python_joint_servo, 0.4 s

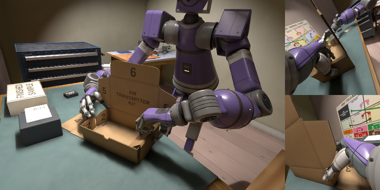R joints 40 30 -9 92 96 -48 -10, 545 -125 82, 5 87 -50, 93 13 33, 96, tips 15 -12 123, 21 106 124, 4 107 125, -13 107 121. L joints 63 31 -29 89 86 -74 -54, 526 86 68, 5 -28 -96, -18 94 -28, 34, tips 14 -21 124, 24 -73 126, 7 -68 126, -10 -41 65. Torso joints 420. Base. Camera 917 334 419, -74 -53 -41, -60 80 5
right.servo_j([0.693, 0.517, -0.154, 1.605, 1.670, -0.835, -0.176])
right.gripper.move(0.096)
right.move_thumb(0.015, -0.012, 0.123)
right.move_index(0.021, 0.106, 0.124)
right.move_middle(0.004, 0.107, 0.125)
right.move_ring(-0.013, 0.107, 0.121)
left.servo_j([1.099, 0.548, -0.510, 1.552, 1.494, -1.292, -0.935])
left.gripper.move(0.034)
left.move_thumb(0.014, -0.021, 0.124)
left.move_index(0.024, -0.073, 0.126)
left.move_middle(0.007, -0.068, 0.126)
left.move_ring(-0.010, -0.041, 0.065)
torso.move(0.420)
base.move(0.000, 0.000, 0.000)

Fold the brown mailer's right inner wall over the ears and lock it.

right.servo_j([0.703, 0.523, -0.169, 1.613, 1.633, -0.820, -0.155])
right.gripper.move(0.088)
right.move_thumb(0.014, -0.006, 0.124)
right.move_ring(-0.013, 0.107, 0.122)
left.servo_j([1.099, 0.547, -0.511, 1.551, 1.494, -1.292, -0.934])
left.gripper.move(0.031)
left.move_thumb(0.015, -0.024, 0.124)
left.move_middle(0.006, -0.067, 0.125)
left.move_ring(-0.010, -0.041, 0.064)
